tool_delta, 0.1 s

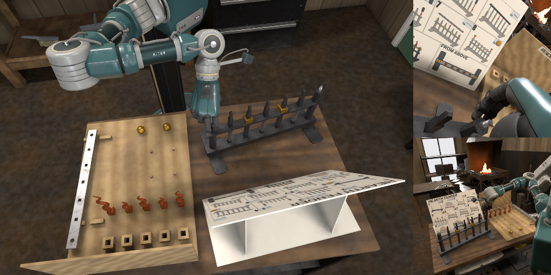R -8 656 457, -1 100 -1, -7 -1 -100, 14, tips 13 31 124, 24 60 125, 6 61 125, -10 43 56, -22 42 51. Base. Camera 823, -3 85 53, 100 4 0

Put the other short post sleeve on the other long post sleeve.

R500500500500500500486t502514496i498491497m500492496r500499500l500500500
